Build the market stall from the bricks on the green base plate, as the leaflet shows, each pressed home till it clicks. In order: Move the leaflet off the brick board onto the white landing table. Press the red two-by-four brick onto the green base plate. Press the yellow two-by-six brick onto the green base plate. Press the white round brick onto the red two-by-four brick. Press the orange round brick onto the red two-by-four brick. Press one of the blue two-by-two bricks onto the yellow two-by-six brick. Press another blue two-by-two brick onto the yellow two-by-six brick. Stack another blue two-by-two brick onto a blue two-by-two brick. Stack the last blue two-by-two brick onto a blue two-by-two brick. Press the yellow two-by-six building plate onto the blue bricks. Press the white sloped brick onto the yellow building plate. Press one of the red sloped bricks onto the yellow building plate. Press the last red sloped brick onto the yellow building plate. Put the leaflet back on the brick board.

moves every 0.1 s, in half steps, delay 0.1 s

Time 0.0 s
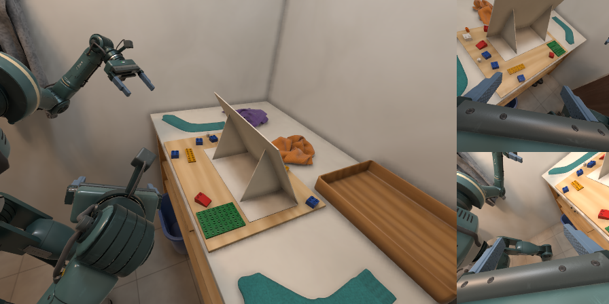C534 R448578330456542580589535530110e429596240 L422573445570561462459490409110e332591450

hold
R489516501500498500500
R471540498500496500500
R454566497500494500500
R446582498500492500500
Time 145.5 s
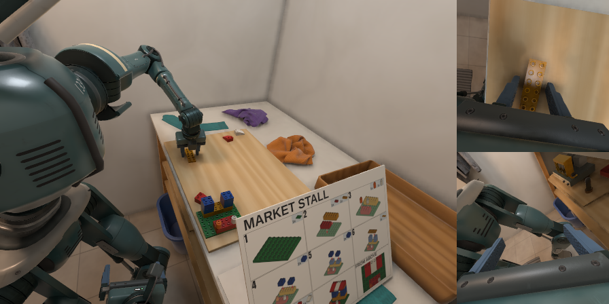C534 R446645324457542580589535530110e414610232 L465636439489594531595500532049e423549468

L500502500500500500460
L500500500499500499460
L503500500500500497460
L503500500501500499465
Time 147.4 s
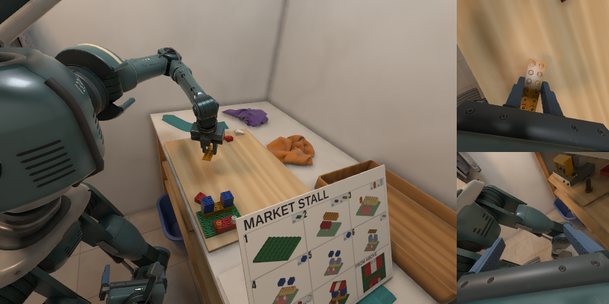C534 R446645324457542580589535530110e414610232 L489617419507594532597500478030e446548463

L534486401500552500500
L516494396499550499500
L509496392499552499500e575494441
L508496393500550500500e573494437
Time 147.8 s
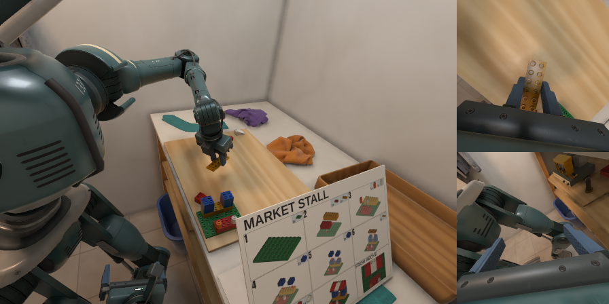C534 R446645324457542580589535530110e414610232 L497613398519594527581500442030e464547453

L508496396500548500500e566496436
L505498402500546500500e558498436
L505496418500540500500e545496441
L504498433497530500500e532496453
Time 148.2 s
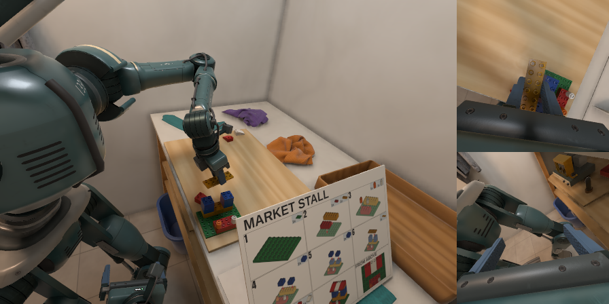C534 R446645324457542580589535530110e414611232 L499613375528594519554501416030e479546439

L502500462497516500500e517498472
L501500487500506500500e505502494
Le500502503
L500500503
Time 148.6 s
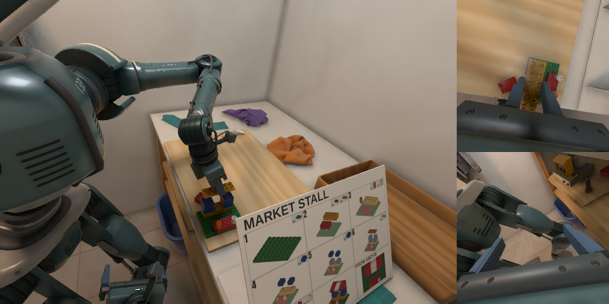C534 R446645324457542580589535530110e414610232 L499612366530594514541500409030e483545432

hold
hold
L500500500
L500506500
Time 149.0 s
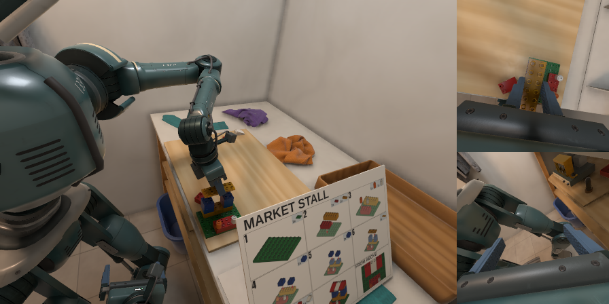C534 R446645324457542580589535530110e414610232 L499612366530594514541501409030e483545432

L499520501
L500530503
L500528503
L500518500
